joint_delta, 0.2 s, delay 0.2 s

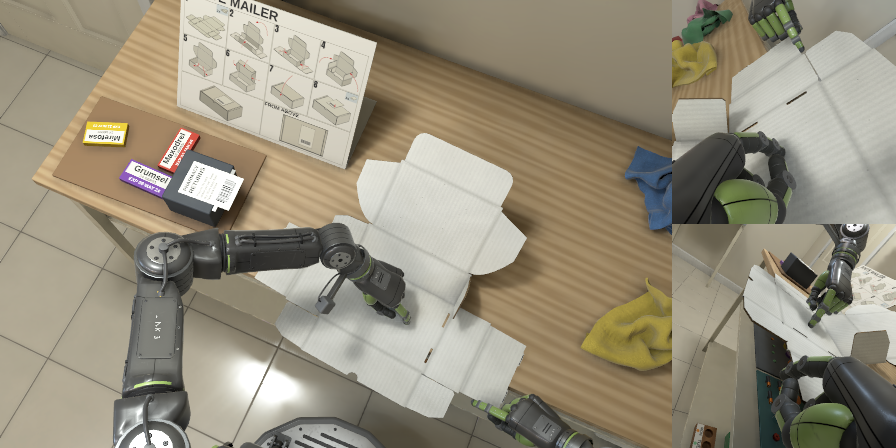R joints -11 66 -18 103 123 -46 -87, 332 -271 772, 10 33 -94, 32 88 34, 0, tips 33 78 95, 31 110 122, 5 40 64, -10 37 59, -22 38 54. L joints 72 32 -94 89 99 -48 -41, 447 31 811, -3 2 -100, -1 100 2, 0, tips 32 -78 95, 27 -110 121, 5 -40 64, -10 -37 59, -22 -37 55. Torso joints 410. Base. Camera 117 -9 2058, 34 14 -93, 37 -93 0

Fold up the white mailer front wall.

R471512517520506516500500i498500500m500500500r500500500l500500500 L503494489498487495513500t500500501i500506502m500500500r500500500l500500500 B500500500
